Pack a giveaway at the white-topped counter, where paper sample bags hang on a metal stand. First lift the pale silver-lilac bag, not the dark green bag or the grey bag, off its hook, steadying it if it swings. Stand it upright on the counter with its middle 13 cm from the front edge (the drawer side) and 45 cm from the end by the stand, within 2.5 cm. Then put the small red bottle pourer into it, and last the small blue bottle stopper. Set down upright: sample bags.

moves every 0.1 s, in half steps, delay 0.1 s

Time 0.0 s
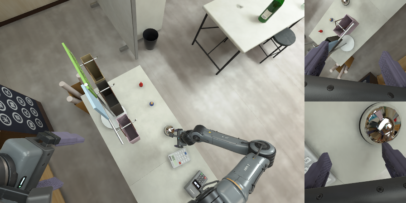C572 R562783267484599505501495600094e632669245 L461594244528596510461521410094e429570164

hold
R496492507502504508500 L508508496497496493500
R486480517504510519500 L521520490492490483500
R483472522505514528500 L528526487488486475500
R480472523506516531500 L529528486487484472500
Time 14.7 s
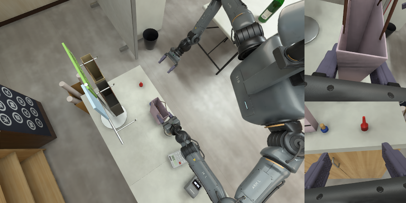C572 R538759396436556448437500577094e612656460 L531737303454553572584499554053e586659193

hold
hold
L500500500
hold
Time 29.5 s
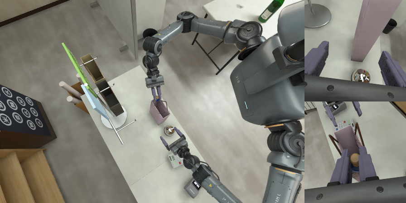C572 R523710317522560423404500473018e560674423 L541737273454553572584499554093e613656176

hold
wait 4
R506518494502500501500
R512536489504500501500
R509544489504500501500
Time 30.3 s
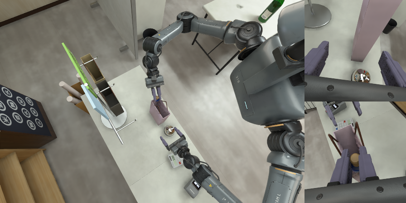C572 R523711317521561424404500473018e560675423 L540737273454553572584499554093e613656176

R502540497503500502506
R500526500
hold
hold
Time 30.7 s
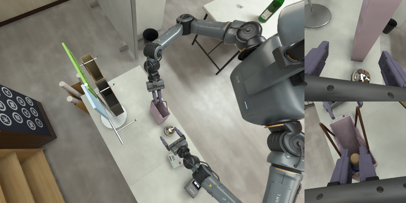C572 R524719316521563425404500473018e560678422 L541737273454553572584499554093e613656176

hold
hold
hold
hold
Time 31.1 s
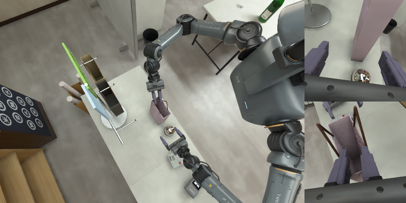C572 R524719316521563425404500473024e560678422 L541737273454553572584499554093e613656176

hold
R496470514498502499500
R489444531497502498500
R471454553497500498500
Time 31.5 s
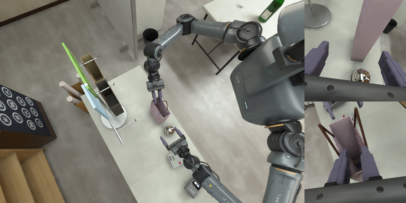C572 R524719316521563425404500473024e560677423 L541737272454553572584499554093e613656176

R455478566494498498540e502466523
R446492577492500497540e500462522
R447494575494500498540e499460516
R467496545496500499540e496470509
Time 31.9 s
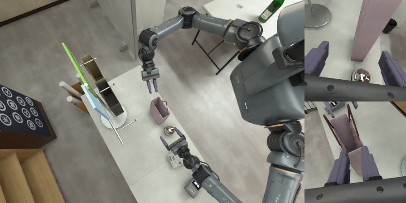C572 R515710331522559422404500473024e561669428 L541737273454553572584499554093e613656176

R487498515498500499540
R500502500500500500540
R501500498502500501540
R500500500500500500530
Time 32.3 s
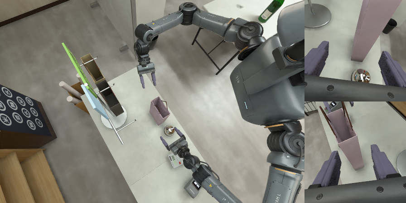C572 R510710337522557421404501473057e560665429 L541737273454553572584499554093e613656176

R500500500500500500500
hold
hold
hold
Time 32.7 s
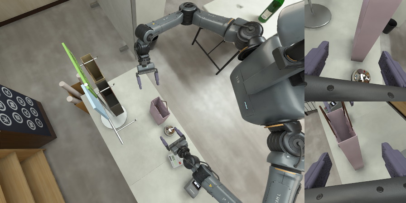C572 R511710337522558421404500473093e560665429 L541737273454553572584499554093e613656176

hold
hold
hold
hold
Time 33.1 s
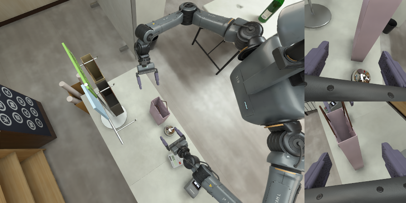C572 R511710337522558421404500473094e560665429 L541737273454553572584499554093e613656176

hold
hold
hold
hold
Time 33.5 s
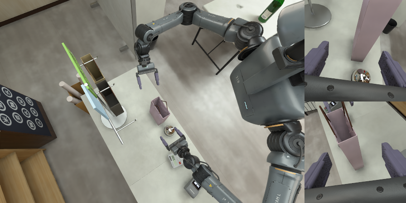C572 R511710337522558421404500473094e560665429 L541737273454553572584499554093e613656176

done
